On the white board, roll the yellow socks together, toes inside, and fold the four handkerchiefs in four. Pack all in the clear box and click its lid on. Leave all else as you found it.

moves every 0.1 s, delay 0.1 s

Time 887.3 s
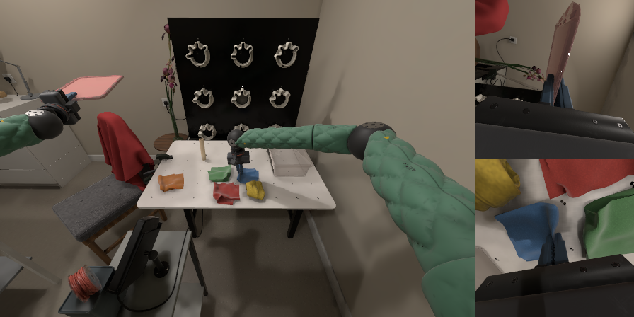C537 R505649429509600500400509501003e602558361 L341547425477489597502401489006e308549253 E502536

R517461497500502502500
R521463497500504503500
R522465497500505503500
R524466498500505503500e519486493 Le501498508
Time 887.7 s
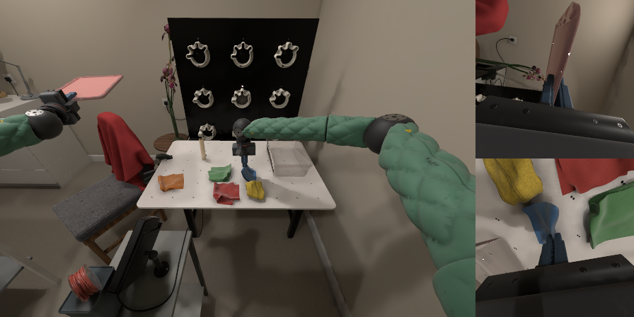C537 R512634428506600500400506506002e612551358 L341546425477489597502401489006e308549253 E502536

R523466501500507503500
R521464504500510503500
R520465506500512502500
R519468508500512501500
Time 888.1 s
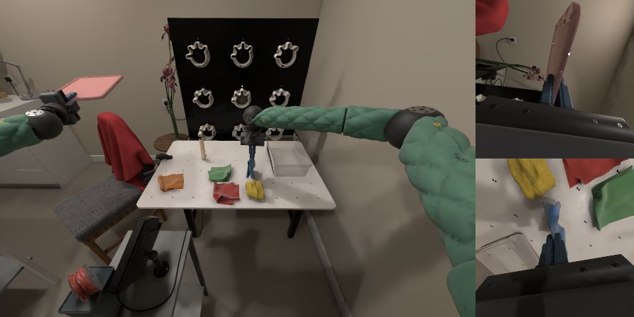C537 R521620429502600500402502519002e621545354 L341547425477489597502401489006e308549253 E502536

R515474508501511501500
R510482506501510502500
R506490502500507501500
R503495500
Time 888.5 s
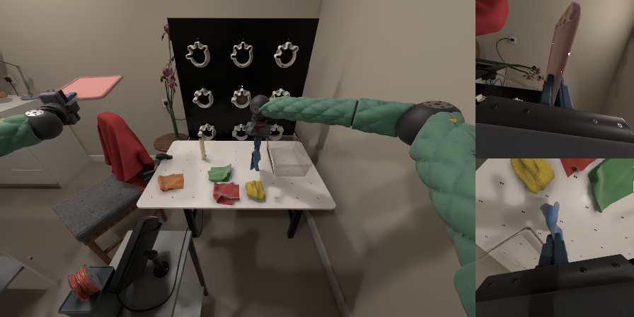C537 R525613432500600500405500532002e623542352 L341547425477489597502401489006e308549253 E502536

hold
hold
hold
hold
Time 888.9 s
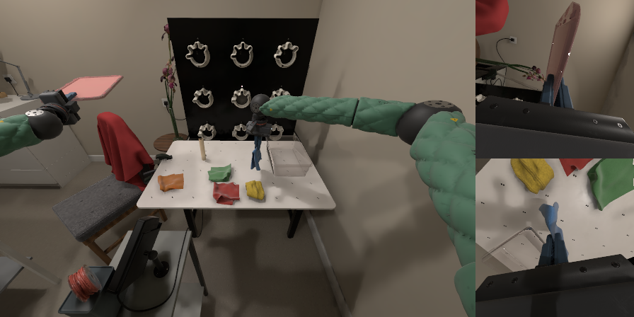C537 R525613432501600500405501532002e623542352 L341547425477489597502401489006e308549253 E502536

hold
hold
hold
hold
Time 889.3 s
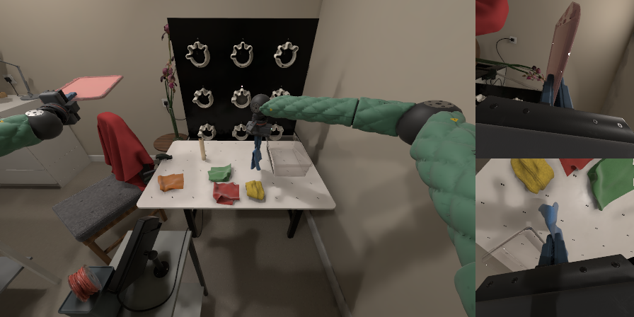C537 R525613432501600500405501532002e623542352 L341547425477489597502401489006e308549253 E502536

hold
hold
hold
hold
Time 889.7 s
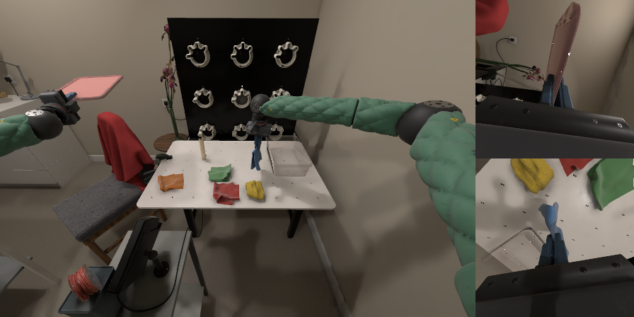C537 R525613432501600500405501532002e623542352 L341547425477489597502401489006e308549253 E502536

hold
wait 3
R502494502501506500500
R504489506501511500500
R506482511500514501500
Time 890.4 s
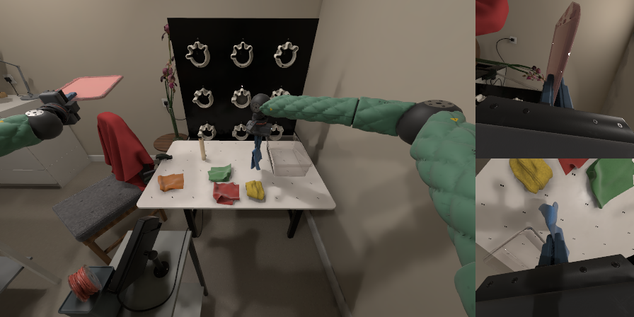C537 R526611434501600501408500539002e623541352 L341547425477489597502401489006e308549253 E502536

R508478515500514501500
R510475520500514500500
R511474522500515500500e483489507
R512477523500515500500e483492507
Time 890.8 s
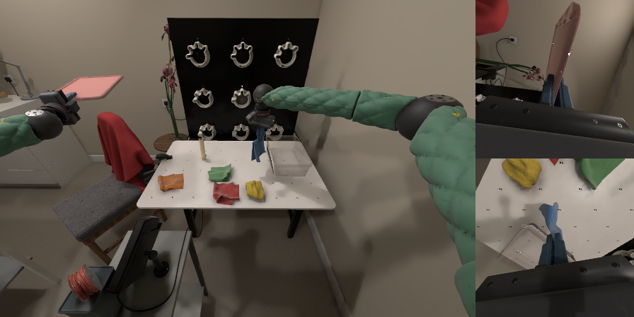C537 R530601443500600500419500559002e621537353 L341547425477489597502401489006e308549252 E502536

R513482522501514500500e484496507
R515489523502515500500
R517492524502515500500
R520494525502516501500
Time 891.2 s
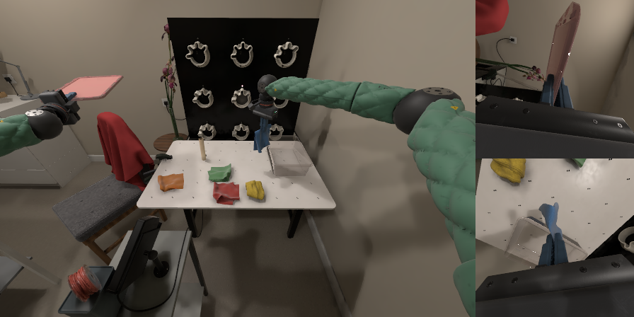C537 R535596453500600501434499575002e618535354 L341546425477489597502401489006e308549253 E502536

R524494526502516501500
R526496526503516500500
R528495527503516500500
R528496526503516501500
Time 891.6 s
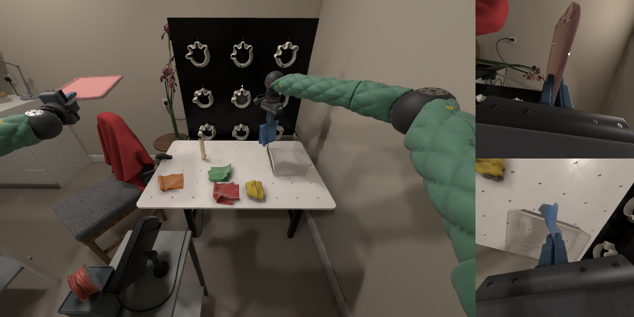C537 R544595463500600504450497587002e616535355 L341546425477489597502401489006e308549252 E502536

R528496525503516501500
R527498524502516500500
R527499523502516500500
R528503523504514501500
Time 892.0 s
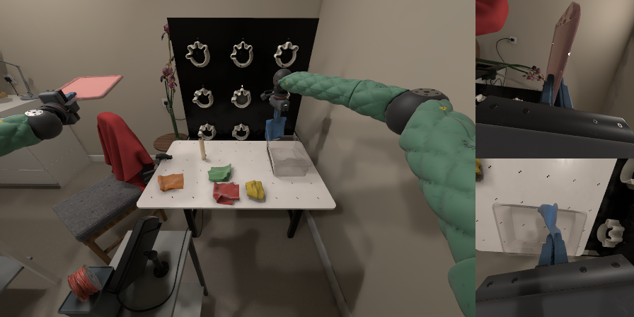C537 R555595474500600506471494596002e613536356 L340546425477489597502401489006e308549252 E502536

R530508522505512501500
R530515521505512501500
R529519521506512502500
R523518517506511502500
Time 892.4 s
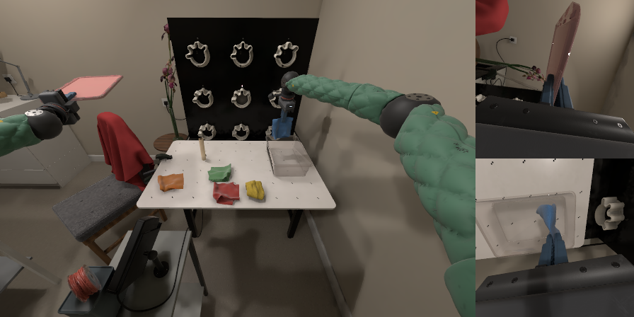C537 R567601483500599513488487598002e613540357 L341546425477489597502401489006e308549252 E502536

R516513511505510501500
R509505505504507500500
R504500500502503500500
R501498498
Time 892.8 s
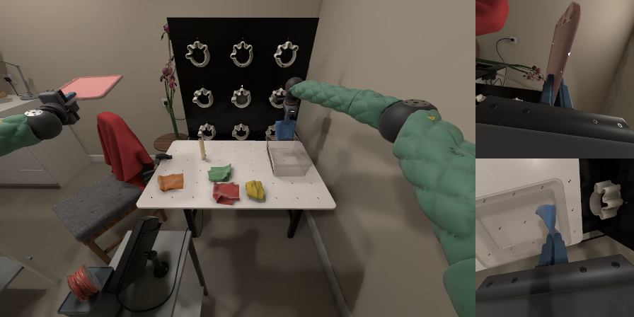C537 R571604487500598518498482598002e614542356 L340546424477489597502401489006e307549252 E502536

hold
hold
hold
hold
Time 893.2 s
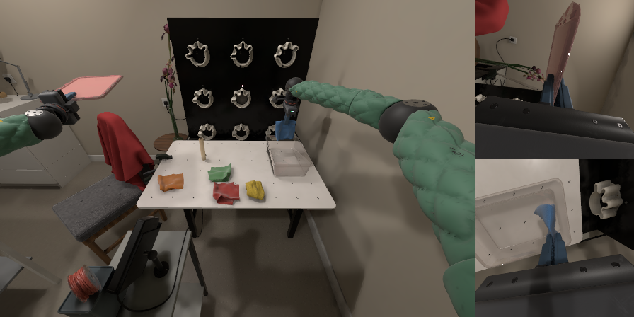C537 R571605487500598518498482598002e614543356 L340546425477489597502401489006e308549252 E502536

hold
hold
hold
R501500499
R501507501501500500500
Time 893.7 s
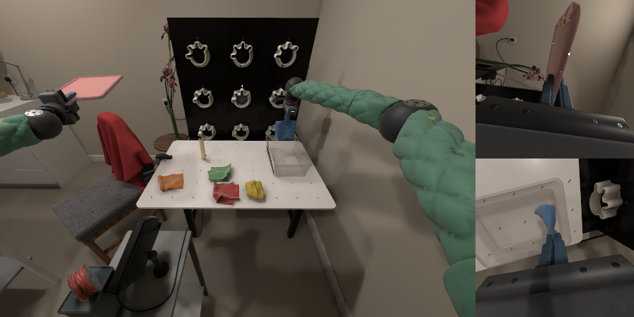C537 R571605487500598518498482598002e614543357 L340546424477489597502401489006e308549252 E502536

R501516504503500500500
R501527507504501500500
R501535509504501499500
R501536508503500499500
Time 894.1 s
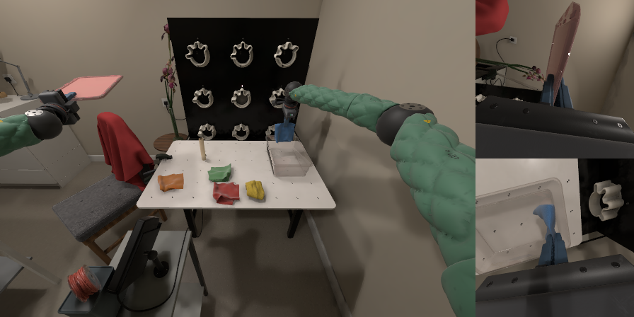C537 R571613489501598521498479598002e612548358 L340546425477489597502401489006e308549252 E502536

R500533505504500499500
R501524499504500500500e492515502
R502515492504500500500
R502510486504500500500
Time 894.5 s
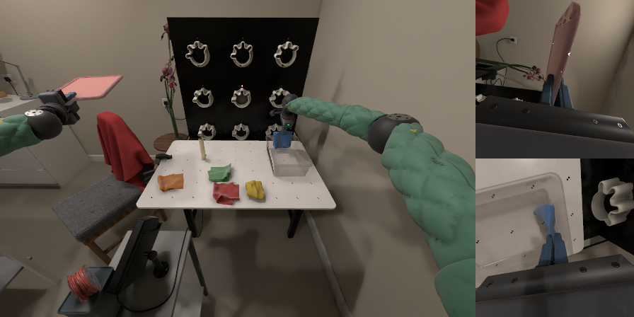C537 R571626491502597526498474597002e614552357 L341546424477489597502401489006e308549252 E502536

R501510481504500500500
R501514476505500500500
R501517471506500500500
R501521469507500500500
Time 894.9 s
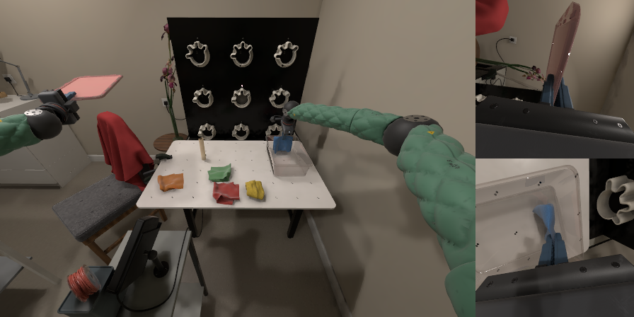C537 R571632481503594533498467594002e626552351 L340546425477489597502401489006e308549252 E502536

R501523469507500500500
R501523473505500500500
R501520478504500500500
R501518482
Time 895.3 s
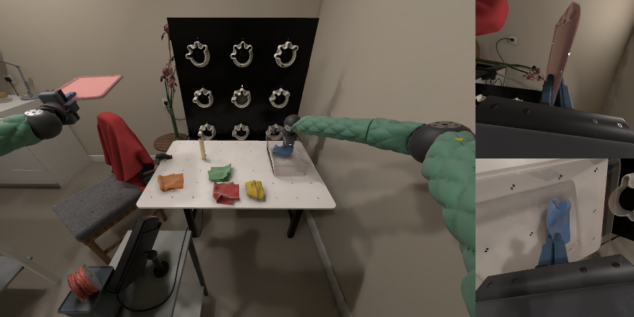C537 R571640472503592540498460592002e635554346 L340546425477489597502401489006e307549253 E502536

R500517483502500501500
R501515484
R502514483
R501512485
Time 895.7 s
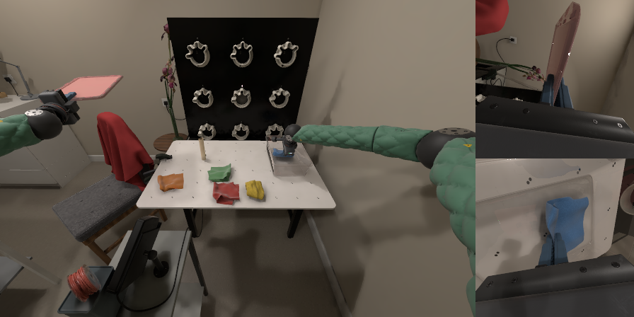C537 R571648465502591542498458591002e640557343 L340546425477489597502401489006e307549252 E502536

R501509488
R501504493
hold
hold
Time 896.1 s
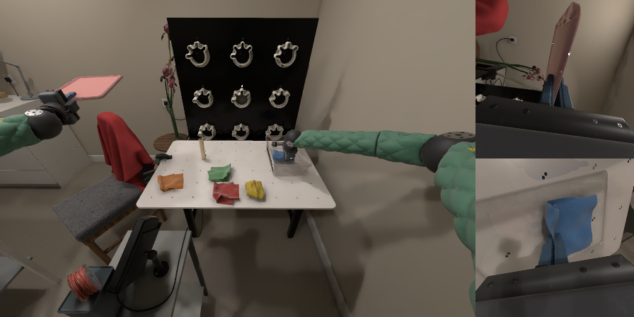C537 R571651462502591542498458591002e641558342 L340546425477489597502401489006e307549253 E502536

hold
R501495495496500500500
R501490491492500499500
R501487487491500499500
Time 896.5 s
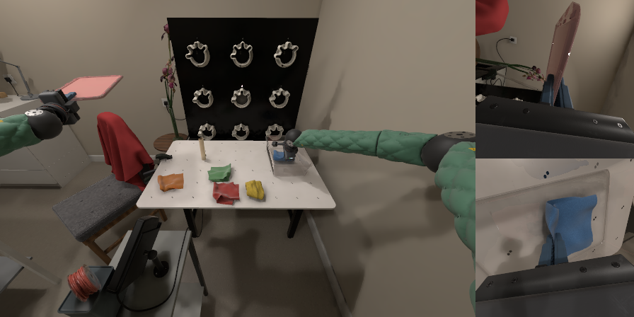C537 R571650460502593538498462593002e641557342 L340546425477489597502401489006e307549253 E502536

R501488484490500500500e493492505
R502493482490500500500e494496504
R502496483490500501500
R502503484490500501500
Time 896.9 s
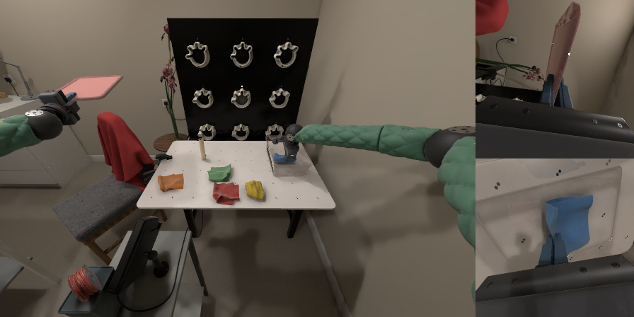C537 R572648454503597525497475597002e641554342 L340547425477489597502401489006e307549253 E502536

R501503486490501501500
R500504488491500500500
R500504491493500500500
R501505494494500501500
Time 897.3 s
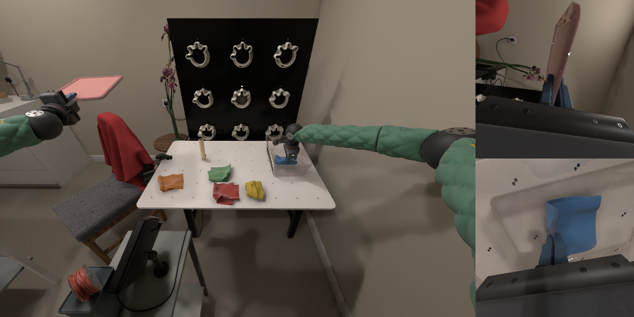C537 R572650449502599513498488599002e640556343 L340547425477489597502401489006e307549253 E502536

R501504495495500501500
R501502497496500501500
hold
hold
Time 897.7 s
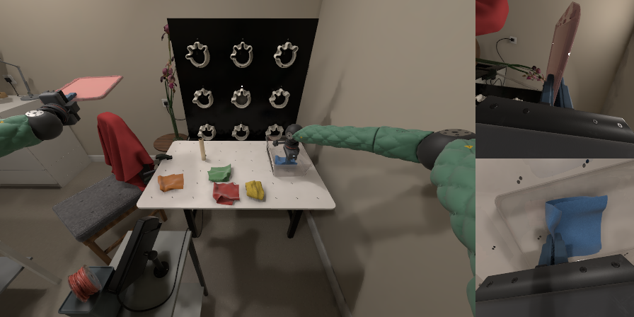C537 R572651448501600507498493600002e639557343 L340547425477489597502401489006e307549253 E502536

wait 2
R501498498500500500514
R501498498500500500525
R501498497499500500500
R501497495498500500500
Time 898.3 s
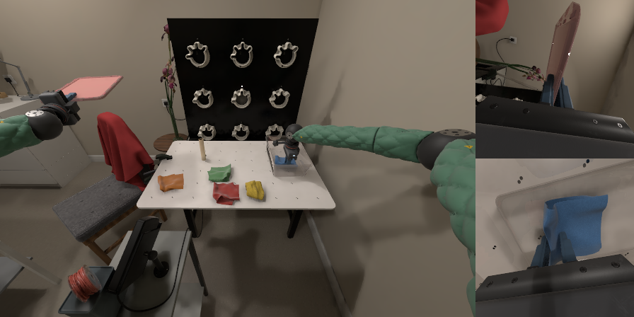C537 R572651448501600506498494600027e639557343 L340547425477489597502401489006e307549253 E502536

R501493491496500500500
R501489487495500501500
R501490485495500501500
R502493484495500500500
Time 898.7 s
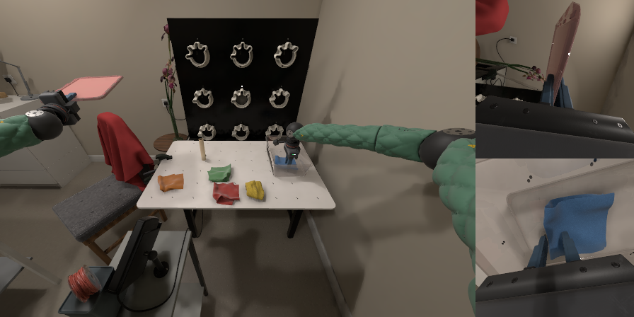C537 R572648444500600500498500600027e640556342 L340547425477489597502401489006e307549252 E502536

R501496485496500500500
R501494488496500500500
R498482491497500498500
R494468495499500496500
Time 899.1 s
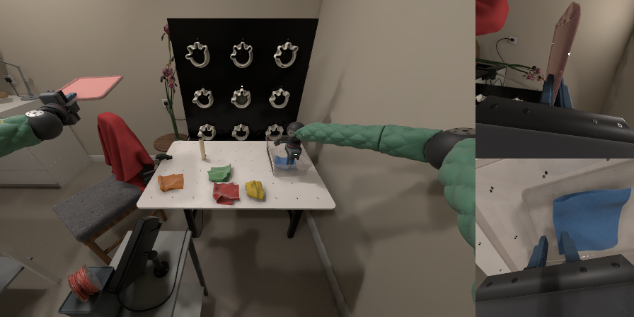C537 R572646439501600495498505600027e641554342 L340547425477489597502401489006e307549253 E502536

R488457497499500494500e484477511
R487458497499500494500e482478512
R490470498e485486510
R497488498
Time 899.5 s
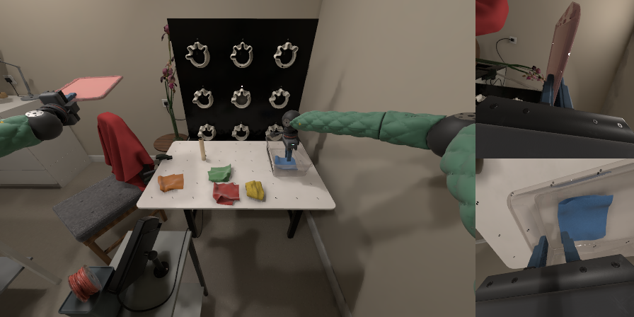C537 R567630438509599495498506600027e639544344 L340547425477489597502401489006e308549253 E502536

hold
hold
hold
hold
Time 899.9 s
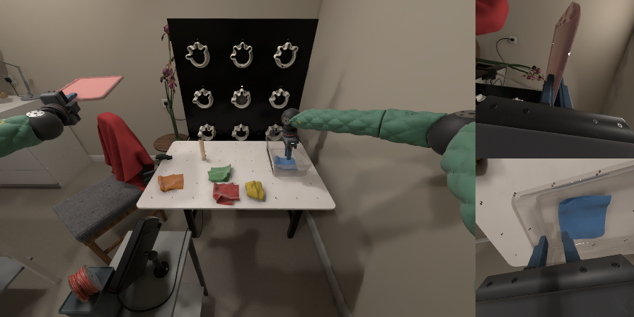C537 R567631438508599494498506600027e638545344 L340547425477489597502401489006e307549253 E502536

hold
R500498499
hold
hold
R501499499
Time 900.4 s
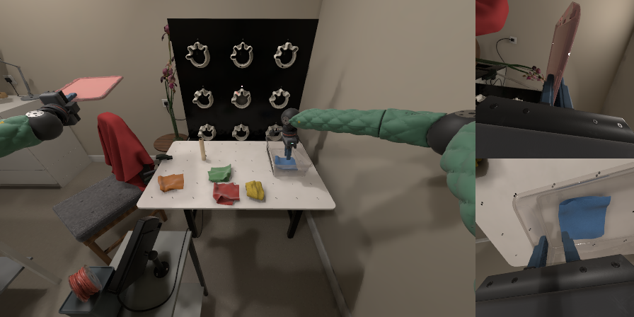C537 R567630438508599494498506600027e638545344 L340547425477489597502401489006e307549253 E502536

hold
R494495496500499499506
R481488491500498498500
R467483485500497497512
R459483479499497496500
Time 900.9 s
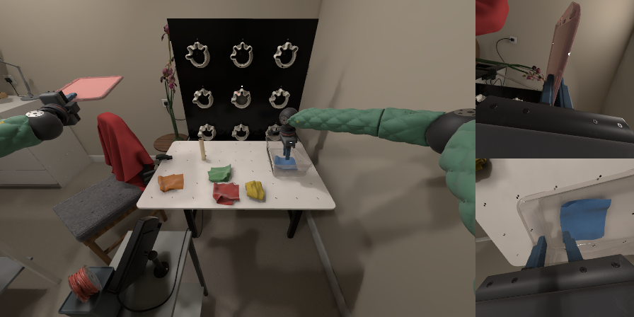C537 R561628436510599494497506600039e635542345 L340547425477489597502401489006e307549252 E502536

R457487475499497496506
R457491474499497497500e476493513
R460496473499497499500
R463502473499496502500
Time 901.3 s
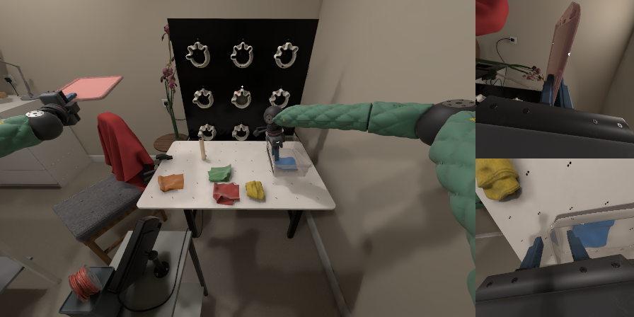C537 R544623426516599494492507599045e629538349 L340547425477489597502401489006e308549253 E502536

R466510471499496504505
R466516470499497505500
R468519470499497505503
R471520472499497505500
